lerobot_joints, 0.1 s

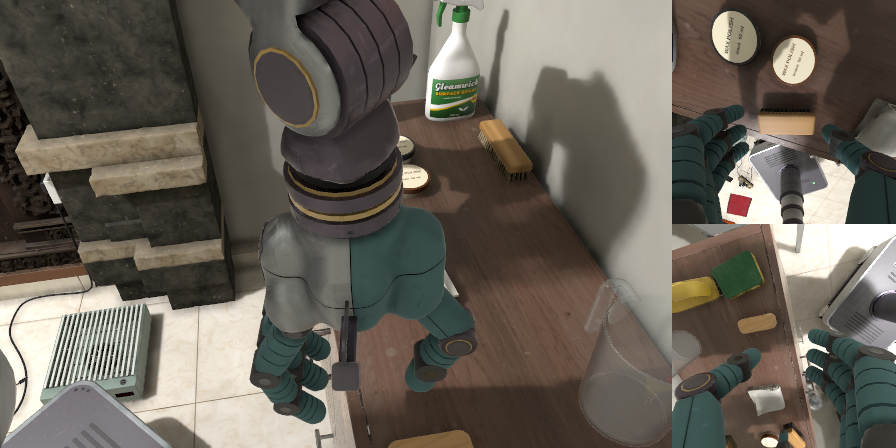R joints 2 30 -51 132 -130 -13 -36, 362 -537 135, 5 -4 -100, -54 84 -6, 79, tips 0 -55 232, 37 53 234, 0 52 235, -37 53 234. L joints -52 87 -42 64 35 52 81, 705 -272 68, 0 0 -100, -43 -90 -1, 132, tips 0 81 232, 37 -78 235, 0 -79 235, -37 -78 235. Torso joints 199. Camera 97 -714 631, 58 46 -67, 59 -81 -4
{"right_j1.pos": 1.9, "right_j2.pos": 30.2, "right_j3.pos": -51.5, "right_j4.pos": 132.5, "right_j5.pos": -130.2, "right_j6.pos": -12.9, "right_j7.pos": -36.1, "right_grip.pos": 39, "right_thumb_x.pos": 0.0, "right_thumb_y.pos": -55.2, "right_thumb_z.pos": 231.8, "right_index_x.pos": 36.8, "right_index_y.pos": 52.5, "right_index_z.pos": 234.3, "right_middle_x.pos": 0.0, "right_middle_y.pos": 52.4, "right_middle_z.pos": 234.7, "right_ring_x.pos": -36.8, "right_ring_y.pos": 52.5, "right_ring_z.pos": 234.3, "left_j1.pos": -51.8, "left_j2.pos": 86.8, "left_j3.pos": -41.7, "left_j4.pos": 64.2, "left_j5.pos": 34.7, "left_j6.pos": 52.3, "left_j7.pos": 81.1, "left_grip.pos": 65, "left_thumb_x.pos": 0.0, "left_thumb_y.pos": 81.1, "left_thumb_z.pos": 232.2, "left_index_x.pos": 36.8, "left_index_y.pos": -78.4, "left_index_z.pos": 234.8, "left_middle_x.pos": 0.0, "left_middle_y.pos": -78.9, "left_middle_z.pos": 234.9, "left_ring_x.pos": -36.8, "left_ring_y.pos": -78.2, "left_ring_z.pos": 234.9, "t1.pos": 198.9}

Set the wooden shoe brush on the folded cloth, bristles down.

{"right_j1.pos": 1.9, "right_j2.pos": 30.2, "right_j3.pos": -51.5, "right_j4.pos": 132.5, "right_j5.pos": -130.2, "right_j6.pos": -12.9, "right_j7.pos": -36.1, "right_grip.pos": 39, "right_thumb_x.pos": 0.0, "right_thumb_y.pos": -55.6, "right_thumb_z.pos": 231.4, "right_index_x.pos": 36.9, "right_index_y.pos": 52.6, "right_index_z.pos": 234.3, "right_middle_x.pos": 0.0, "right_middle_y.pos": 53.1, "right_middle_z.pos": 234.3, "right_ring_x.pos": -36.9, "right_ring_y.pos": 53.0, "right_ring_z.pos": 234.1, "left_j1.pos": -51.5, "left_j2.pos": 87.1, "left_j3.pos": -41.5, "left_j4.pos": 64.0, "left_j5.pos": 34.6, "left_j6.pos": 52.0, "left_j7.pos": 80.7, "left_grip.pos": 66, "left_thumb_x.pos": 0.0, "left_thumb_y.pos": 81.6, "left_thumb_z.pos": 232.2, "left_index_x.pos": 36.9, "left_index_y.pos": -78.4, "left_index_z.pos": 234.7, "left_middle_x.pos": 0.0, "left_middle_y.pos": -79.3, "left_middle_z.pos": 234.9, "left_ring_x.pos": -36.9, "left_ring_y.pos": -78.6, "left_ring_z.pos": 234.9, "t1.pos": 198.9}
